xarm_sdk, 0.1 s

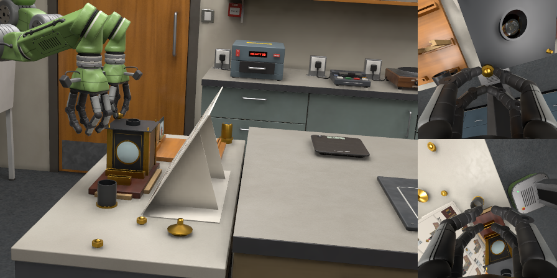R 457 -355 199, 0 0 -100, -91 42 0, 14, tips 18 -15 147, 18 15 147, -18 14 146, -18 -15 147. L 436 -24 169, 0 0 -100, -32 -95 0, 18, tips 18 17 146, 18 -17 146, -18 -6 142, -18 6 142. Base. Camera 863 -1706 543, -8 97 -25, 99 9 6
right.set_servo_cartesian([457.3, -354.7, 199.5, 179.8, 0.0, -114.8])
right.set_gripper_position(93)
right.move_thumb(18.4, -15.2, 146.7)
right.move_index(18.4, 14.7, 146.6)
right.move_middle(-18.4, 14.5, 146.5)
right.move_ring(-18.4, -14.7, 146.6)
left.set_servo_cartesian([435.7, -24.1, 168.6, -179.9, 0.2, -18.8])
left.set_gripper_position(120)
left.move_thumb(18.0, 16.9, 145.8)
left.move_index(18.4, -16.8, 146.0)
left.move_middle(-18.4, -6.2, 141.8)
left.move_ring(-18.4, 5.5, 141.9)
base.move(0.0, 0.0, 0.0)

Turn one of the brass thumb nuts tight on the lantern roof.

right.set_servo_cartesian([457.7, -354.6, 199.3, 179.8, -0.1, -114.8])
right.set_gripper_position(96)
right.move_thumb(18.4, -15.3, 146.8)
right.move_index(18.4, 15.0, 146.7)
right.move_middle(-18.4, 14.8, 146.6)
right.move_ring(-18.4, -15.1, 146.7)
left.set_servo_cartesian([440.7, -17.6, 169.4, -179.9, 0.2, -45.2])
left.set_gripper_position(20)
left.move_thumb(18.1, 2.3, 139.9)
left.move_index(18.4, 3.5, 137.8)
left.move_middle(-18.4, 1.1, 137.9)
left.move_ring(-18.4, -1.7, 138.0)
